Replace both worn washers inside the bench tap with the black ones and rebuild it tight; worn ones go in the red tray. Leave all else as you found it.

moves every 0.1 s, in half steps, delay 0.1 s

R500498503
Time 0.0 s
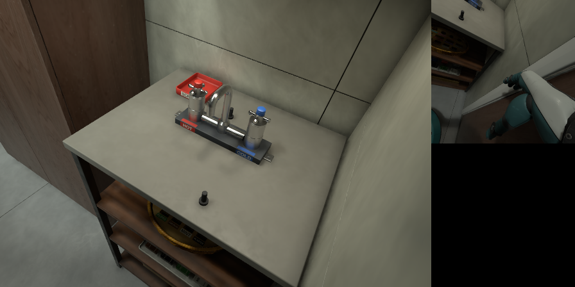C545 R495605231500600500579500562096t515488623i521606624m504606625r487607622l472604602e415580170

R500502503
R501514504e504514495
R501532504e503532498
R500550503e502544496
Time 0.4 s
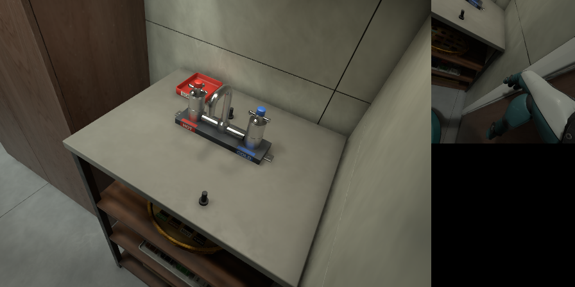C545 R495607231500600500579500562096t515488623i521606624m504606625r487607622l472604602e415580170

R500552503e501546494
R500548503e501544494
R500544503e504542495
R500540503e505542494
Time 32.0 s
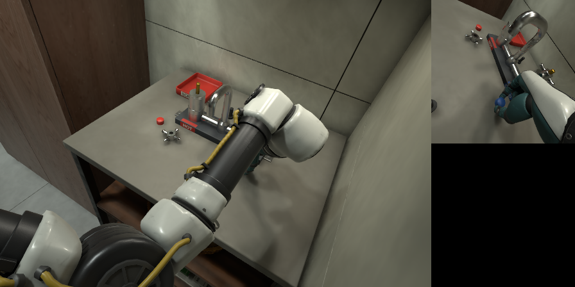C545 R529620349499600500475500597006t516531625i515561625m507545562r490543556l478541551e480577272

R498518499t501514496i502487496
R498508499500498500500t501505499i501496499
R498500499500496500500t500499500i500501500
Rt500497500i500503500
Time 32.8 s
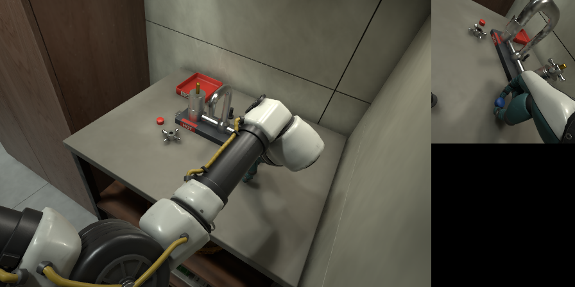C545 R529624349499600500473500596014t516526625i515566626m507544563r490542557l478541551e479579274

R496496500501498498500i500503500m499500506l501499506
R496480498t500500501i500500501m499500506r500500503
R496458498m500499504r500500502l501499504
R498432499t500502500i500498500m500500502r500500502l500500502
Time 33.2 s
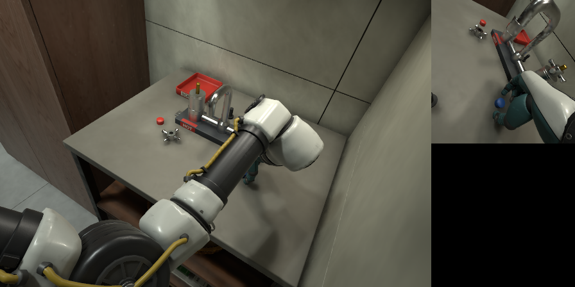C545 R529624349500600501473499596024t515520624i515574625m506543572r490541563l479539557e479579274

R497412501
R501400507500502500500r500500501
R501398516
R505402528
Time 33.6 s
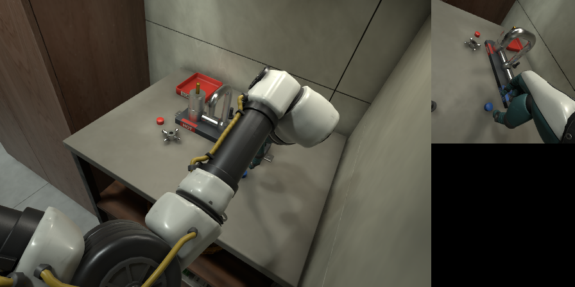C545 R529608350500600501473500596021t515522624i515572625m506543574r490541565l479539559e483573272

R508406541
R515416555
R519430568500502500500
R517458574
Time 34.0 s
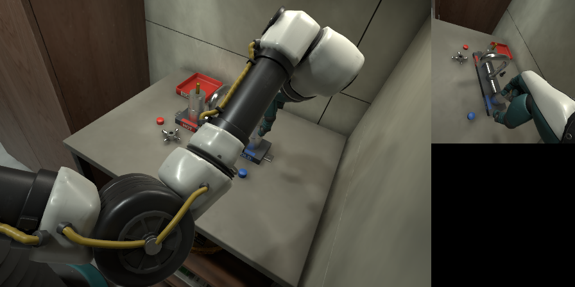C545 R532589358500600501474499596021t515522624i515572625m506543574r490541565l479539559e485568286

R515488568498502499500
R511514549
R505526527
R501524507
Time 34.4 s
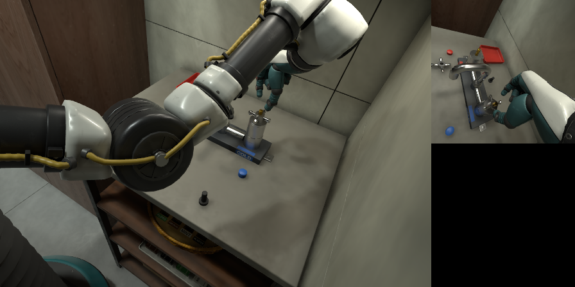C545 R535586372499600500475500597021t515522624i515572625m506543574r490541565l479539559e482561307

hold
hold
hold
R496514500501502498500
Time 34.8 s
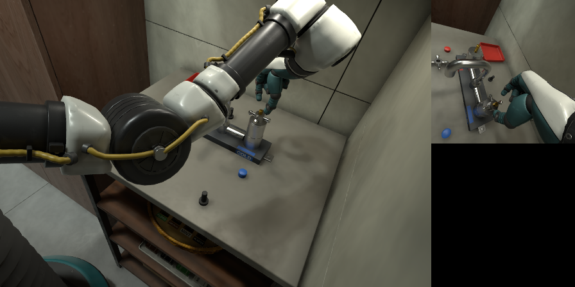C545 R536589373500600500475500597021t515522624i515572625m506543574r490541565l479539559e481561308

R496532498t500504500i500495500
R496542498
R496536498i500495500
R496520498t500503500i500494500
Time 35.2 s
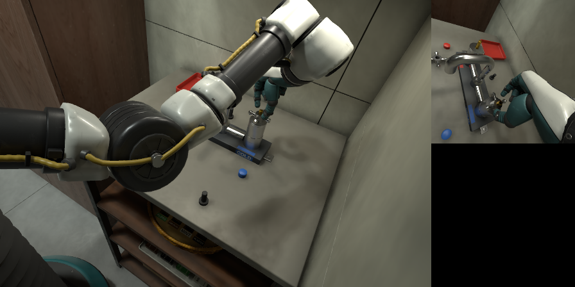C545 R536595373500600500476500597017t515524624i515569626m506543574r490541565l479539559e480564307

Rt500503500i500494500
Rt500503500i501494500
Rt500503500i501494500
R496496498t500499500i500498499
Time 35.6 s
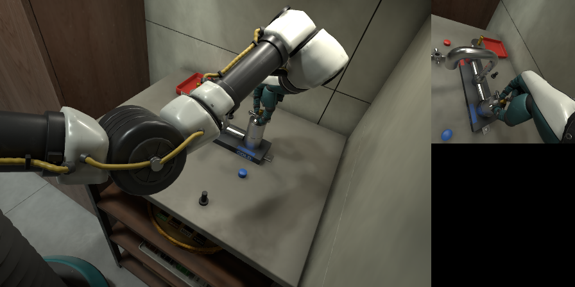C545 R536598373500600500476500597011t515527624i515563626m506543574r490541565l479539559e480565307

Rt500506499i500493498
Rt501513497i502487496m500500497r500500497l501500497
Rt502518495i503483494
Rm500500497r500500497
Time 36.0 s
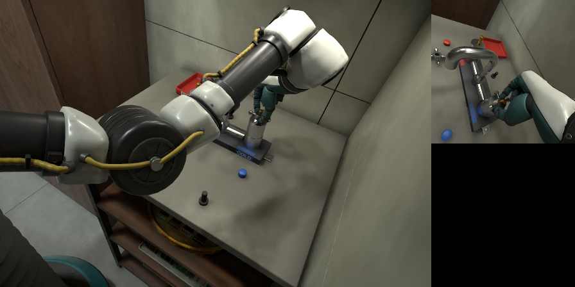C545 R536598373500600500476500597009t515528624i516561626m506544572r490541564l479539558e480565307

R496482498t502518495i503483494m500500497r500500497l501500497
R496458498m500500497
R496434498m500500497r500500497
R495420496m500500497r500500497l500500498
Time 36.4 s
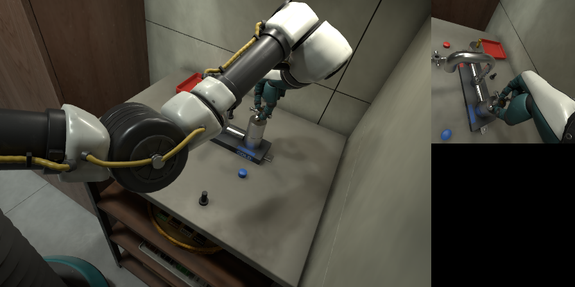C545 R536593373500600500476500597008t515529624i517561626m506544569r490540560l480539555e480564307

R494434484
R495464467m500500497r499501498l500501498
R495508443
R496540426
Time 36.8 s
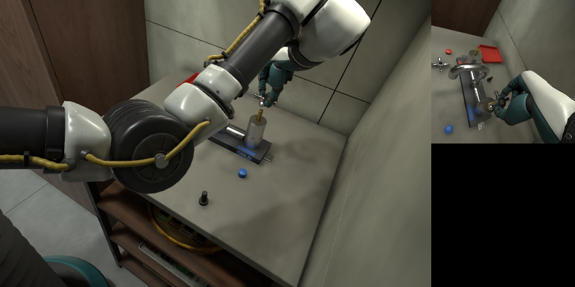C545 R536584369501600500476500597008t515529624i517561626m506544565r490541558l479540552e482561305

R494562416m500501498r500501499l500501499
R494570416
R493574420
R495576425r500501499l500501499
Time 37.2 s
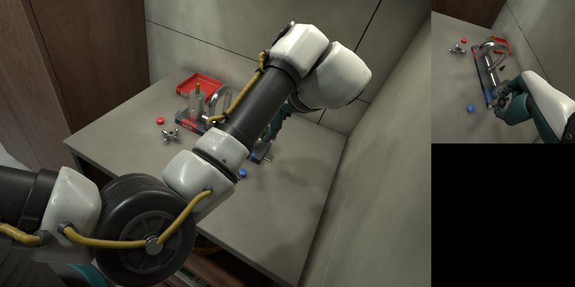C545 R536597352501600500476500597009t515529624i517561626m506545563r490542557l478541551e485569283

R495582429
R496582432
R495574443
R496558461
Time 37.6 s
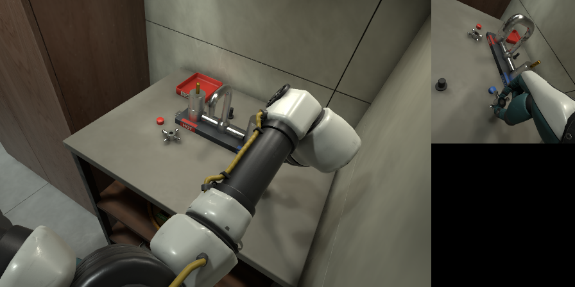C545 R535614338500600500476500597009t515529624i517561626m506545563r490543556l478542551e484569263

R497542479
R497528492t503517495
R496516498t501509498i500491497
R496504500500496500500t499500500i500499500
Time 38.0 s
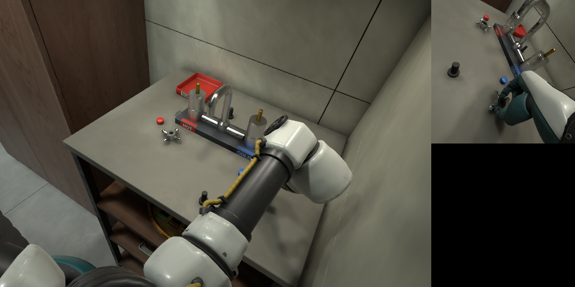C545 R535623334500600500476500597009t516529624i517561626m506545563r490543556l478542551e483570259

R498498499500494500500t499498500i500502500
R498496499t500496500i501504500
Rt500492500i500511500m500500502r500499502l500499501
Ri499510500m500500506r500497503l501498505
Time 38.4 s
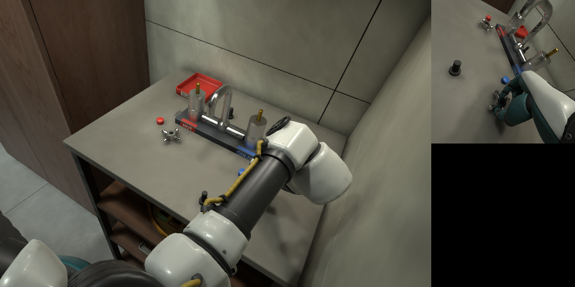C545 R535624334500600501473499596014t515526625i517564626m506545563r490543556l478542551e483571261

Rt500497500i499506500r500498506l500499504
Rm500500506r500499504l501498504
Rt500501500i499499500m500499505r500500503l500499504
Rt500501500m500499505r500500502l501499504
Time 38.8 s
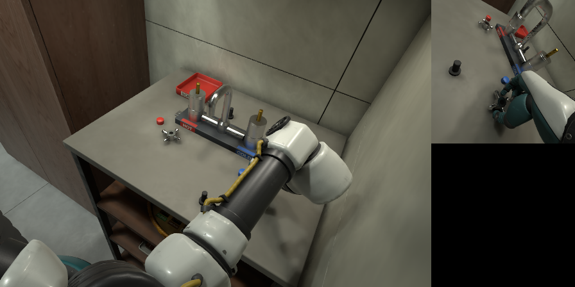C545 R535624334500600500473500596023t515521625i516572626m506544570r490540562l479539556e483571260

Rr500500502
Rr500500502
Rr500500502l500500501
Rr500500502
R497496501
R497492501t500495500i500505500
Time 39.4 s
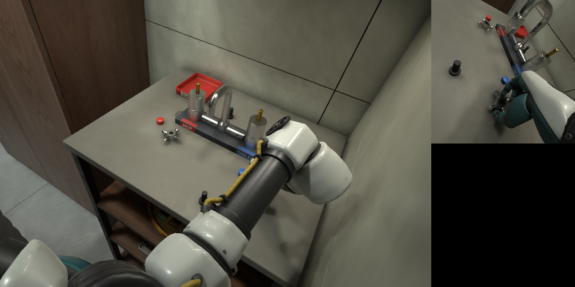C545 R535624334500600500473500596021t515522625i515572626m506543574r490540565l479539560e483571260

R498474499t500491500i500509500
R498450499
R498424505
R498406514
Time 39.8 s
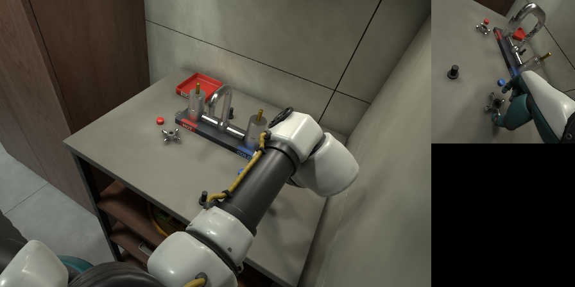C545 R535618334500600500473500596033t515514625i515580626m506544574r490540566l479539560e484568259

R497398530
R499404546500502500500
R497418565
R500428577
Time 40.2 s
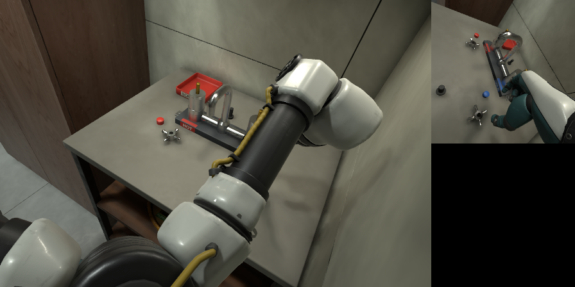C545 R535598341500600501474500597034t515513625i515581626m506544574r490540566l479539560e487564263

R500442588500502500500
R500454592
R500470597
R499482594
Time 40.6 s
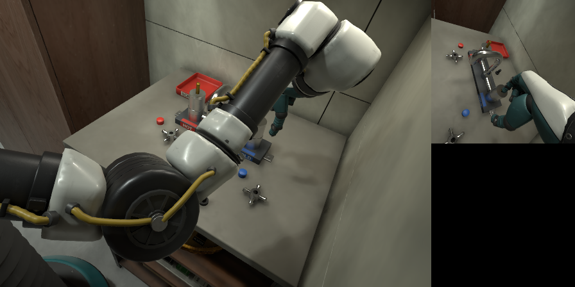C545 R536588359500600501475499597034t515513625i515581626m506544574r490540566l479539560e485566288

R496500571499502497500
R497512545
R499512517
R498502504
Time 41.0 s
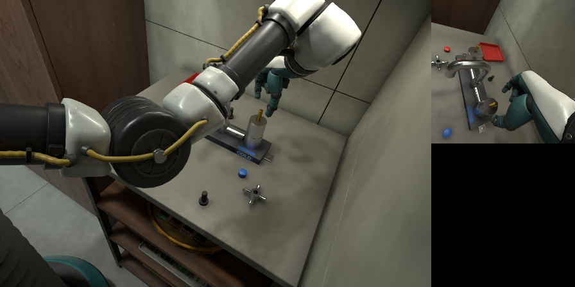C545 R536589373500600500476500597034t515513625i515581626m506544574r490540566l479539560e481562307

hold
hold
hold
Rt500499500i500501500m500500501
Rt500494501i502508501m499501512
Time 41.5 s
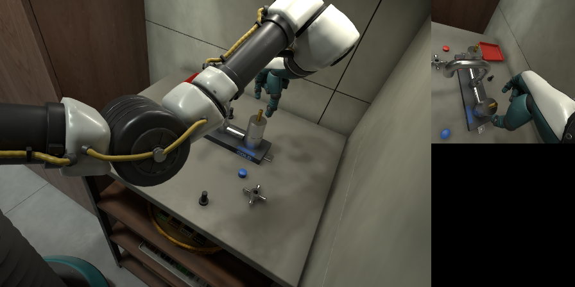C545 R536589373501600500476500597034t515513625i515581626m506544574r490540566l479539560e481562308

Rt500485501i505516501m498513534
Rt500480499i506521499m499544547
Rt500482497i507516497m501557536
Rm502541515
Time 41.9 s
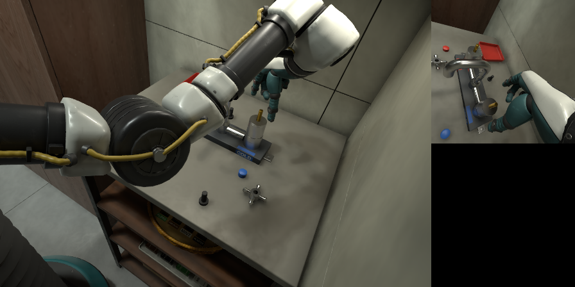C545 R536589373501600500476500597075t515495625i521600626m504570619r490540566l479539560e481562308

Rm502525502
Rm500511499
hold
Rt500506502i500497501m500498500
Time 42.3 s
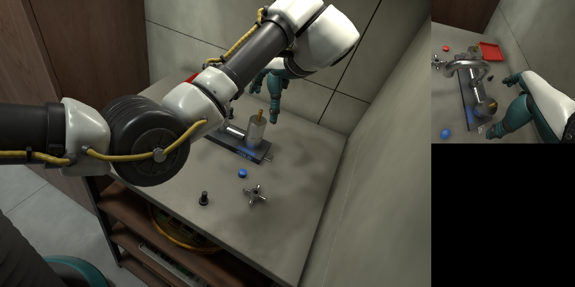C545 R536589373501600500476500597096t515488623i524604625m506606626r490540566l479539560e481562308

R496504498t500518502i500488501m500488500
R496512498i500489500m500488500
R496520498i500491499m500489500
R496520498t500509499i500492499m500488500
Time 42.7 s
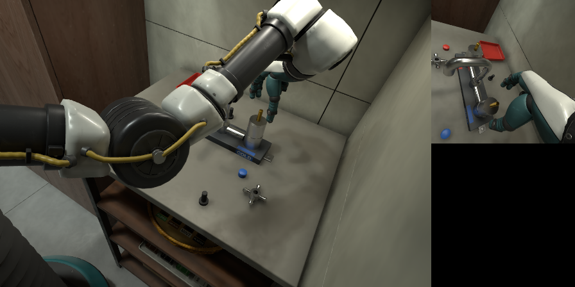C545 R536591373501600500476500597074t515504625i524592626m506595625r490540566l479539560e481562308

R495520498t500504500i500489500m500488500
R495518498500500500500t500505500i500495500m500495500
R496518498t500503500i500496500m500495500
R496518498t500504500i500499500m500499500
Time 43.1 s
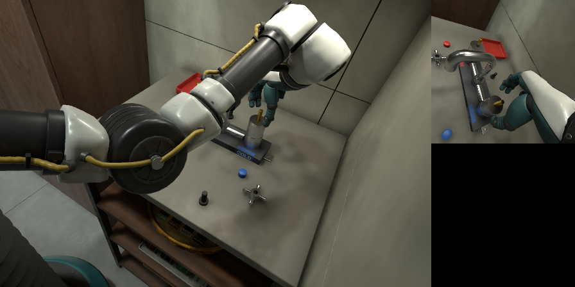C545 R536596373500600500476500597058t515511625i524583625m506584625r490540566l479539560e480564307

R496520498t500501500i500498500m500498500
R496520498t500504500i500497500m500498500
R496520498t500501500
R496518498t500504500i500495500m500495500
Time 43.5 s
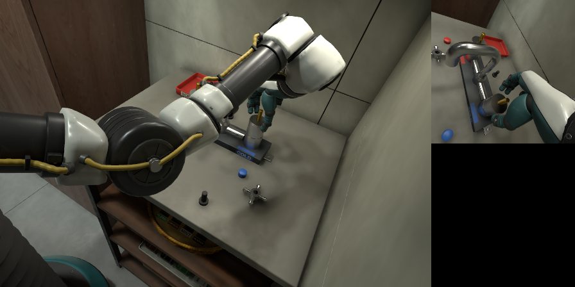C545 R536601373500600500476500597052t515514625i524580625m506581625r490540566l479539560e480565307

R496510498t500504500i500495500m500495500
Rt500504500i500495500m500495500
Rt500504500i500495500m500495500
Rt500504500i500495500m500495500
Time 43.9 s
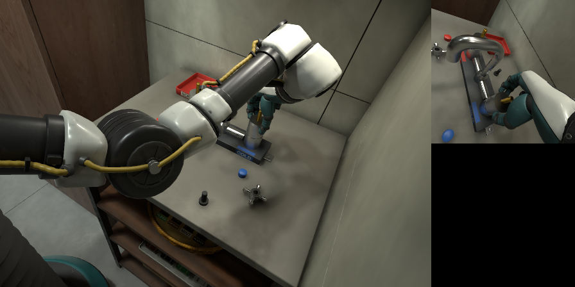C545 R536604373500600500476500597042t515518625i524574625m506575625r490540566l479539560e479566307

Rt500500499i500495500m500495500
Rt500501500i500499500m500499500
Rt501508499i499497499m500498499r500500499l500500499
Rt501516498i499495499m500495498r500500497l501500497
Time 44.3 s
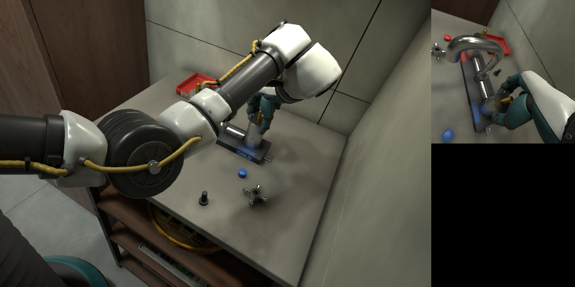C545 R536604373500600500476500597040t515517624i524572626m506572626r490540566l479539560e479566307

Rt501520496i499492498m500492497
Rt501518496i499491498r500500497l501501497
Rt501518496i499490498m500491497r500500497l501500497
Rr500500497l500500498
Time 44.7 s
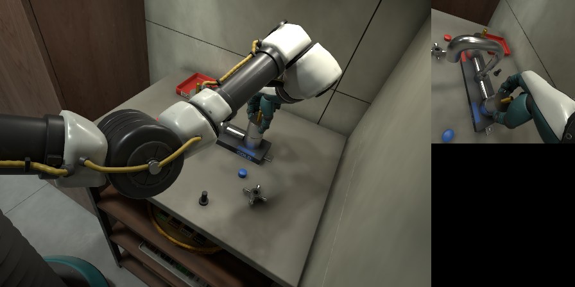C545 R536604373500600500476500597036t515520624i524572625m506572625r490540562l479539556e479566307

Rr500500497l500500498
hold
Rr500501498l500501498
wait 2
R495472498r499501498l500501499
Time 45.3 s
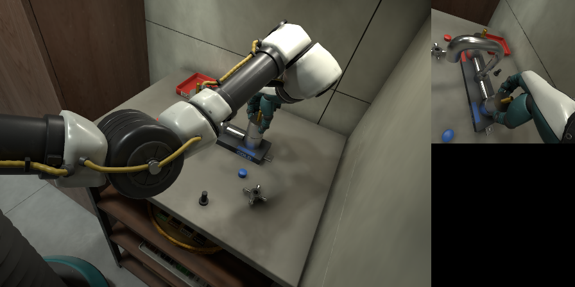C545 R536604373500600500476500597036t515520624i524572625m506572625r491541558l479540553e479566307

R495448498
R496418498
R496404498r500502499l500501499
R496394498
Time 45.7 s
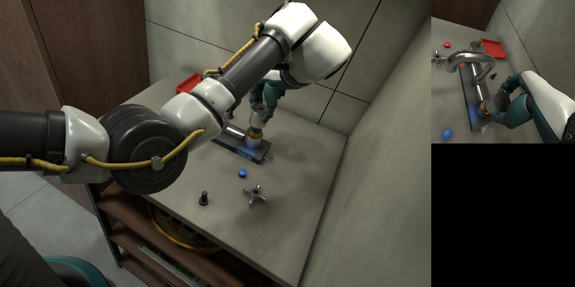C545 R536592373501600500476500597036t515520624i524572625m506572625r490541556l478541552e480564307

R495398496
R497420483
R495450467
R491492448
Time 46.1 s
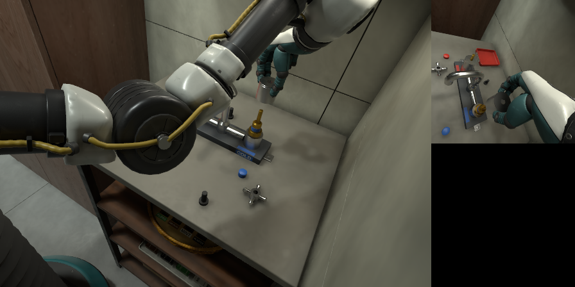C545 R536575371501600500476500597036t515520624i524572625m506571625r490543556l478542551e483557309

R483528435
R473558433
R466570440
R457578450
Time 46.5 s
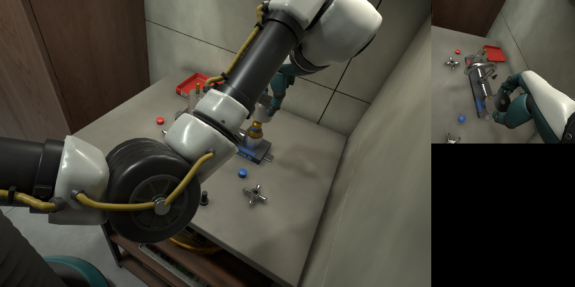C545 R533582359501600500476500597036t515520624i524572625m506571625r490543556l478542551e485564292

R453580459
R450580466
R449580472
R446580480
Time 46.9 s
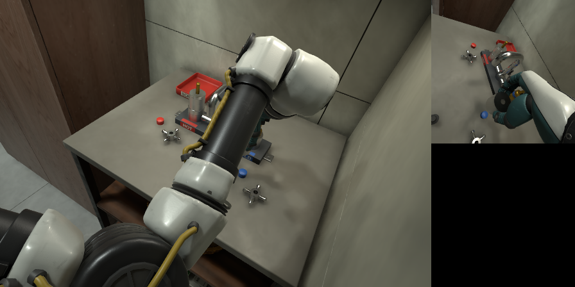C545 R523600350501600500476500597036t515520624i524572625m506571625r490543556l478542551e484570269

R446576484
R458560492
R471544496
R483528499
